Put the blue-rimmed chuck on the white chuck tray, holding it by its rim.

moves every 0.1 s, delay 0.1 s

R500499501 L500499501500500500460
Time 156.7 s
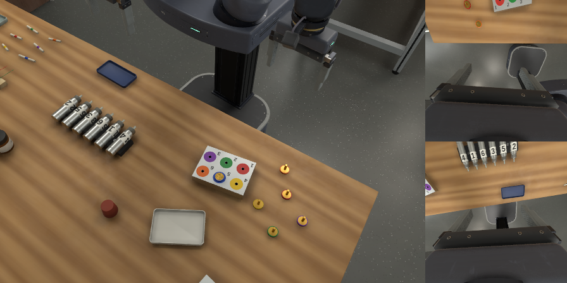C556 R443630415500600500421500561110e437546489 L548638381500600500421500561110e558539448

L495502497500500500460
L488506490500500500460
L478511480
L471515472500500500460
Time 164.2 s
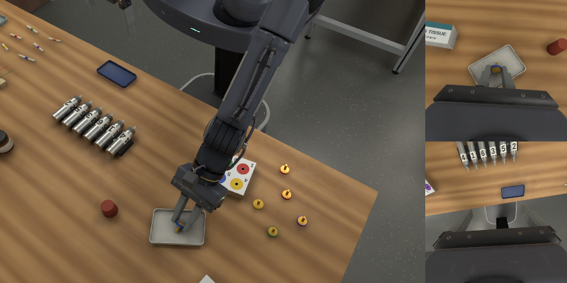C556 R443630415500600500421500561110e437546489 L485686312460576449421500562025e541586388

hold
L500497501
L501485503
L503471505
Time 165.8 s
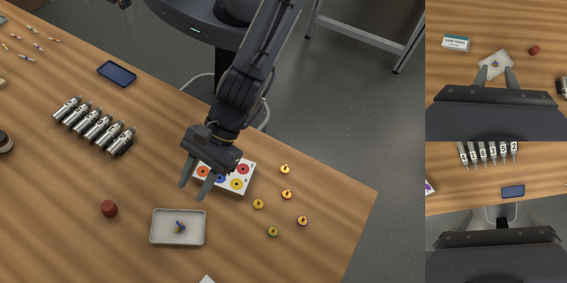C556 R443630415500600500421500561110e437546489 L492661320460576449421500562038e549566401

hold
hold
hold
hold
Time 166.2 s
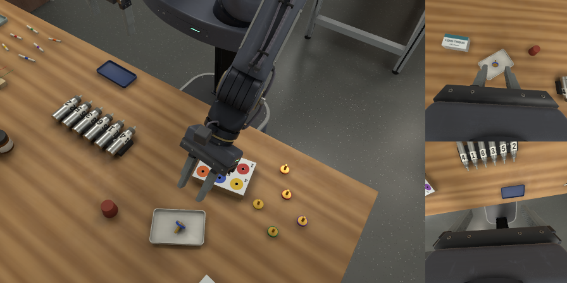C556 R443630415500600500421500561110e437546489 L492661320460576449421500562038e549566401

hold
hold
hold
hold
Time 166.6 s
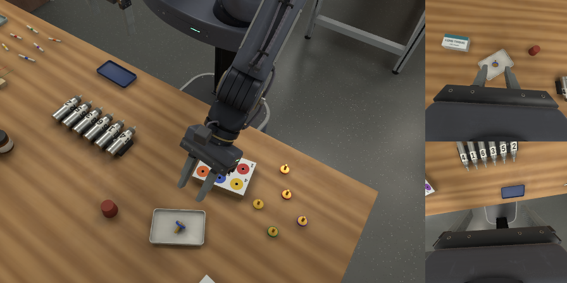C556 R443630415500600500421500561110e437546489 L492661320460576449421500562038e549566401

done
